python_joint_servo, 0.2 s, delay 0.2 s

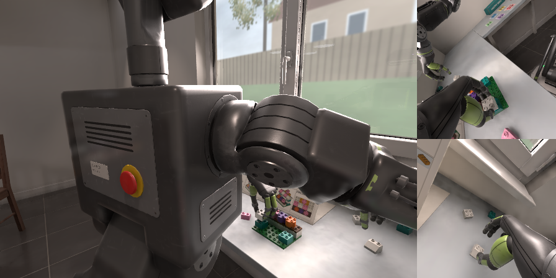R joints 38 62 -49 108 33 -77 70, 494 -367 839, -1 0 -100, 88 -48 -1, 44, tips 15 18 124, 24 77 125, 7 76 125, -10 40 66, -22 39 60. L joints 70 17 -90 85 99 -57 -51, 406 -63 820, 0 0 -100, 33 94 1, 26, tips 15 -28 124, 23 -69 125, 5 -69 125, -10 -43 56, -22 -42 51. Torso joints 407. Base. Camera -236 -300 1234, 80 56 -22, 56 -82 -3
right.servo_j([0.670, 1.075, -0.859, 1.878, 0.570, -1.338, 1.228])
right.gripper.move(0.044)
right.move_thumb(0.015, 0.018, 0.124)
right.move_index(0.024, 0.077, 0.125)
right.move_middle(0.007, 0.076, 0.125)
right.move_ring(-0.010, 0.040, 0.066)
right.move_little(-0.022, 0.039, 0.060)
left.servo_j([1.221, 0.300, -1.564, 1.482, 1.729, -0.988, -0.888])
left.gripper.move(0.026)
left.move_thumb(0.015, -0.028, 0.124)
left.move_index(0.023, -0.069, 0.125)
left.move_middle(0.005, -0.069, 0.125)
left.move_ring(-0.010, -0.043, 0.056)
left.move_little(-0.022, -0.042, 0.051)
torso.move(0.407)
base.move(0.000, 0.000, 0.000)

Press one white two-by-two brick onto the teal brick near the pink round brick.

right.servo_j([0.719, 1.043, -0.882, 1.737, 0.689, -1.105, 0.871])
right.move_thumb(0.015, 0.017, 0.124)
right.move_little(-0.021, 0.039, 0.059)
left.servo_j([1.221, 0.302, -1.564, 1.482, 1.729, -0.987, -0.887])
left.gripper.move(0.011)
left.move_thumb(0.018, -0.059, 0.112)
left.move_index(0.022, -0.053, 0.120)
left.move_middle(0.005, -0.052, 0.118)
left.move_little(-0.021, -0.041, 0.052)
